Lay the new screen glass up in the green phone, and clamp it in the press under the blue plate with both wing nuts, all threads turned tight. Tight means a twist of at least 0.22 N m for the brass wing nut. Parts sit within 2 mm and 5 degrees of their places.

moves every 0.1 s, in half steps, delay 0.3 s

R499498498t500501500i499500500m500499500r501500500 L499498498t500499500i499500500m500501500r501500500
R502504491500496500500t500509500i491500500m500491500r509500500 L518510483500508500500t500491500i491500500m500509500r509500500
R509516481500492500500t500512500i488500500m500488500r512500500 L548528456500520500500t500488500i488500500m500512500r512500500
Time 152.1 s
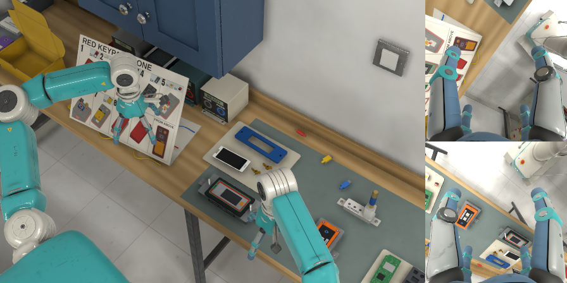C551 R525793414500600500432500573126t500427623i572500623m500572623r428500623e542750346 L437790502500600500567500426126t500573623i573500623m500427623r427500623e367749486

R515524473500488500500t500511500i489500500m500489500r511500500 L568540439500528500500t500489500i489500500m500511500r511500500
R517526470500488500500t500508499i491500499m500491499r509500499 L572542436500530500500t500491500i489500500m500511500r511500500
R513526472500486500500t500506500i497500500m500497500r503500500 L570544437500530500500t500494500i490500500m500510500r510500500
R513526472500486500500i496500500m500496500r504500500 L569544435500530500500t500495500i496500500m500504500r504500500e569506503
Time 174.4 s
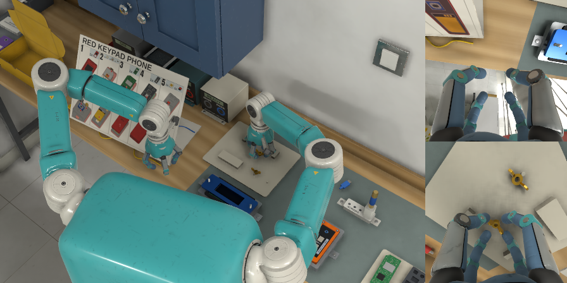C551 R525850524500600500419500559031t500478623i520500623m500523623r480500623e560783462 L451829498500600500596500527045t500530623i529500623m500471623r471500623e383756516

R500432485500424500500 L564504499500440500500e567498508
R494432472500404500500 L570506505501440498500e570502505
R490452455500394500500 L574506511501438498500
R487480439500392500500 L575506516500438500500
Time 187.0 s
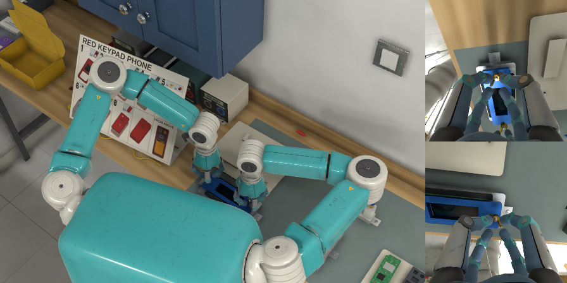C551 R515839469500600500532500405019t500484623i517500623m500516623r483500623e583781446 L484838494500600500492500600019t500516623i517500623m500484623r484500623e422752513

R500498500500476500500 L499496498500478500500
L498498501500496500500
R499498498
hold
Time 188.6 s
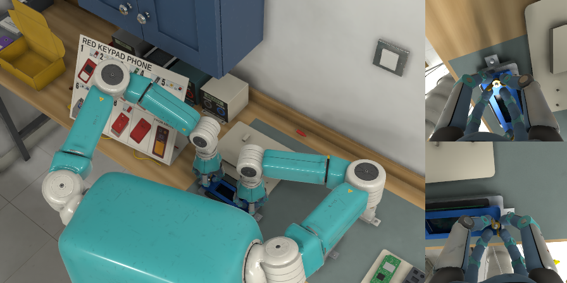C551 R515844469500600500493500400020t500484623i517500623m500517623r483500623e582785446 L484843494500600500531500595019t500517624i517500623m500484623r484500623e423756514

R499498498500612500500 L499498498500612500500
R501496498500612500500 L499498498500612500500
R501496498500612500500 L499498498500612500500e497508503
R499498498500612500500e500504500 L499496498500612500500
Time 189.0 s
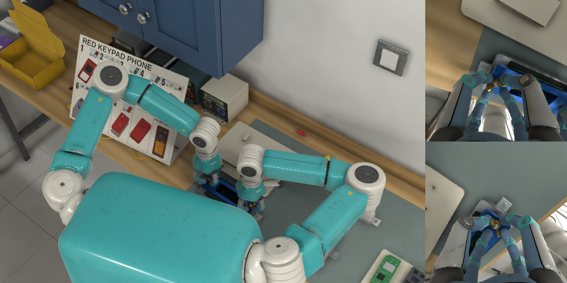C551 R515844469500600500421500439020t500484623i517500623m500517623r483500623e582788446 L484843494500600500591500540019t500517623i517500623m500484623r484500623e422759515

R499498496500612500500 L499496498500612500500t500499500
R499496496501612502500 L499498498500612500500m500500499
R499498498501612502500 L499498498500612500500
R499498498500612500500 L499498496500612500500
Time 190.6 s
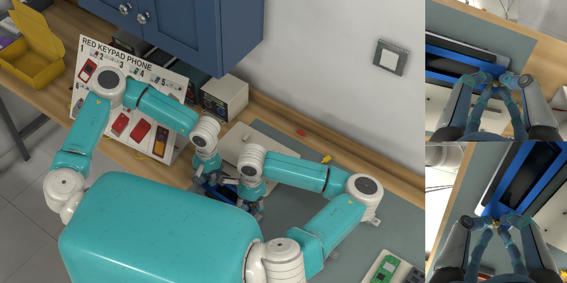C551 R515842469500600500580500560020t500484623i517500623m500517623r483500623e582798444 L484842494500600500408500460020t500516623i517500623m500483623r484500623e419766517

R500498500499390498500 L500498500500388500500m500499500
R499498498500388500500 L499496498500388500500m500499500
R499496498500388500500m500501500 L499496498500388500500
R499498498500388500500 L499498498500388500500
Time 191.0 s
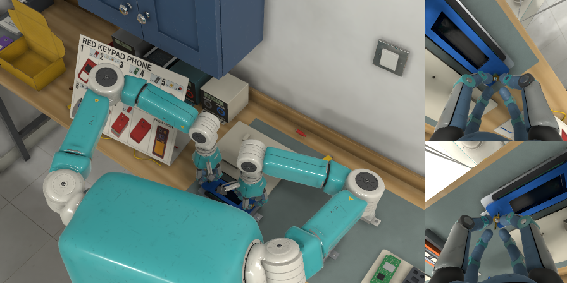C551 R515839469500600500530500596019t500484623i517500623m500515623r483500623e582794445 L484839494500600500449500414018t500516623i517500623m500485623r484500623e419763517

R500498500500388500500 L499498498500390500500
R499498498500388500500 L499496498500390500500e507482494
R498496499500390500500 L499496498502388499500
R498496499502390499500 L499498498502388499500
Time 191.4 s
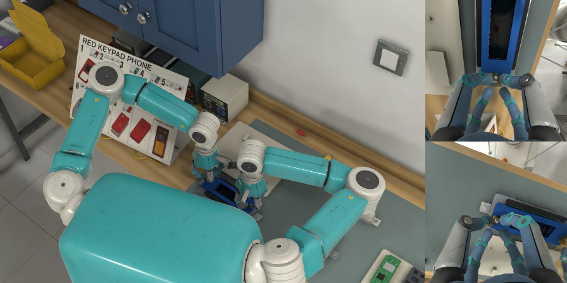C551 R515839469500600500449500586019t500484623i517500623m500516623r483500623e582792446 L484839494500600499530499405019t500517623i517500623m500484623r484500623e419761516

R499498498501388498500 L498500499500388500500
R500498500499388498500 L500496500500388500500e508482492
R499498498500388500500 L499496498500388500500
R499498498500388500500 L499496498500388500500
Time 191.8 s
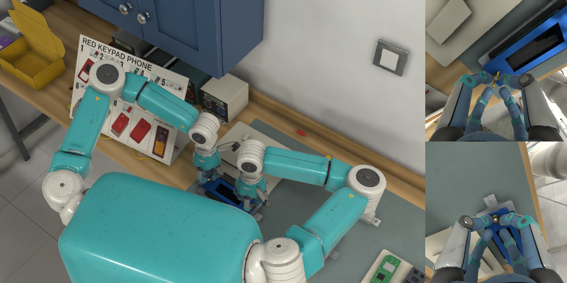C551 R515839469500600500402500520020t500484623i517500623m500516623r483500623e582790446 L484839494500600500591500458019t500517623i517500623m500484623r484500623e420757515

R499496498499388498500 L499498498500390500500
R499496498499388498500 L500498500500390500500
R499498498500388500500 L499496498500388500500e509478489
R499498498500390500500 L499496498500388500500
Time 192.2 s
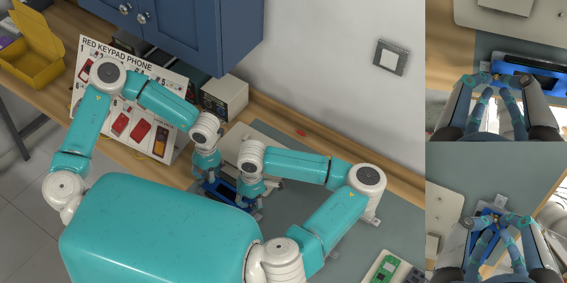C551 R515839469500600500420500441020t500484623i517500623m500517623r483500623e583788446 L484839494500600500592500539019t500517623i517500623m500484623r484500623e421754513

R500498500500390500500 L499498498500388500500
R500498500500388500500 L499498498500388500500
R500496500500388500500 L499496498500390500500e512474484
R499496498502388499500 L499496498500390500500
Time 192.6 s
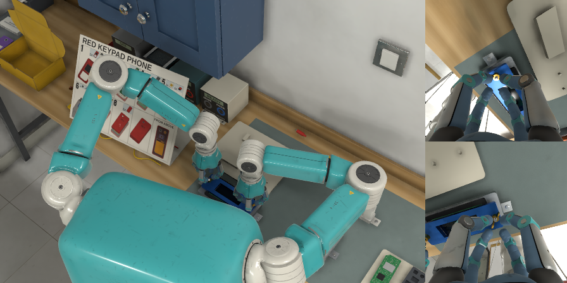C551 R515839469500600500490500400020t500484623i517500623m500517623r483500623e582787446 L484839494500600500533500595019t500517623i517500623m500484623r484500623e423749511

R499498498502388499500 L499498498500388500500
R499498498499414498500 L500498500500414500500
R499496498499458498500 L500496500500458500500
R498496499500488500500
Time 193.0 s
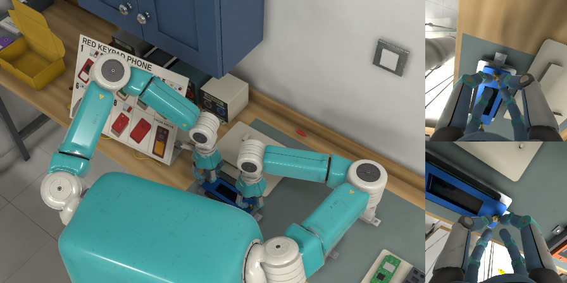C551 R515839469500600500567500426020t500484623i517500623m500517623r483500623e583785446 L484838494500600500452500588019t500517623i517500623m500484623r484500623e425744508

hold
R499498498
R499508498500510500500 L499508498500508500500
R499526498500526500500 L499526498500524500500
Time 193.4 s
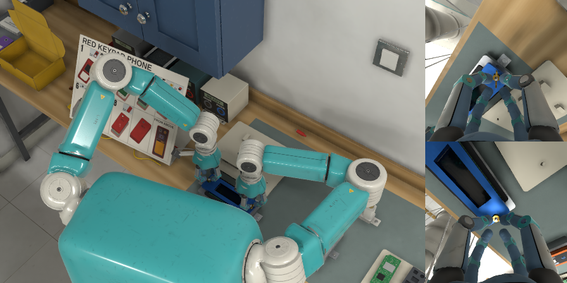C551 R515839469500600500586500449020t500484623i517500623m500517623r483500623e582784446 L484839494500600500429500570019t500517623i517500623m500484623r484500623e427742507

R500528500500552500500 L499528498500552500500
R500514500500584500500 L499514498502584499500
R499502498501604502500 L499500498502604499500
R499496496502610501500 L499496498500610500500
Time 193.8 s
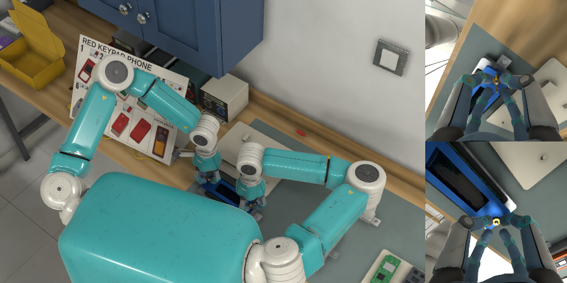C551 R515843469500600500578500438020t500484623i517500623m500517623r483500623e582786446 L484842494500600499439500579019t500517623i517500623m500484623r484500623e427744507

R499496496500612500500 L499498498500612500500
R499498498500612500500i499500501r501500501 L499498498500612500500
R499498498500612500500 L499496498500612500500e492516508
R499496496500612500500i498500500r501500500 L499496498500612500500
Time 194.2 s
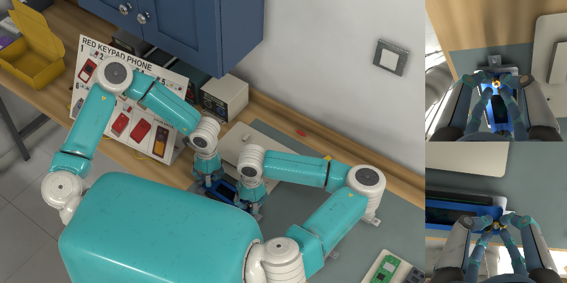C551 R515844469500600500513500401020t500484623i517500623m500517623r483500623e583790445 L484843494500600500511500599019t500517623i517500623m500484623r483500623e426750511

R499498498500612500500 L499498496500612500500i499500500
R499498498500612500500 L498498499500612500500
R499498498501612502500 L498498499500612500500e493512506
R499498498501612502500 L499498498500610500500
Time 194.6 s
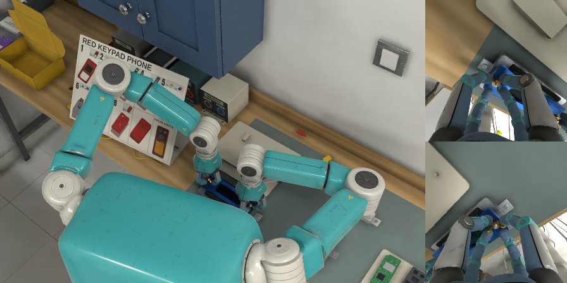C551 R515843469500600500435500424020t500484623i516500624m500517623r483500624e582793445 L484843494500600500581500559019t500517623i517500623m500484623r483500623e424754513

R499498498500612500500r502500499 L499496498502612499500i499500499
R499496498500612500500e496504501 L498498499499612498500
R499498498500612500500 L499498498500612500500
R499498498500612500500 L499496498500612500500i498500499
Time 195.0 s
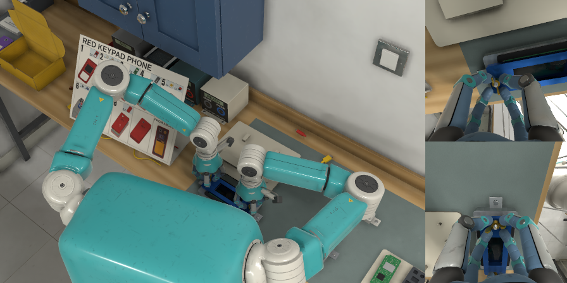C551 R515844469500600500400500497020t500484623i516500623m500517623r483500624e582796445 L484843494500600500598500479019t500516623i517500624m500484623r484500623e422757514

R499498498500612500500 L499496498500612500500e497508503
R499496498500612500500i501500500r503500499 L499498498500612500500
R501496498500612500500e504494499 L499498498500612500500
R499498498500610500500 L499498498500612500500
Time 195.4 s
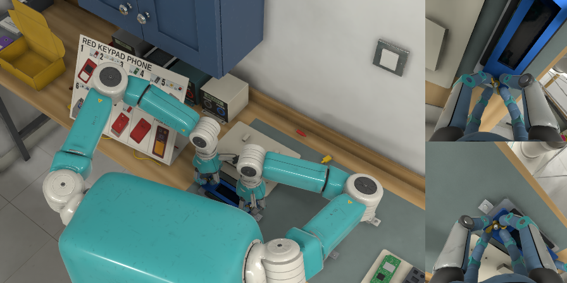C551 R515844469500600500431500573020t500484623i516500623m500517623r483500623e582798445 L484843494500600500550500413019t500516623i517500623m500484623r484500623e421761516

R499496496500610500500e500502500 L499496498500610500500r501500500
R499496496501612502500i499500500 L499496496500612500500
R499496496500612500500e502498499 L499496498500612500500e498506501
R499498496500612500500r501500500e502486501 L499498498500612500500i498500500
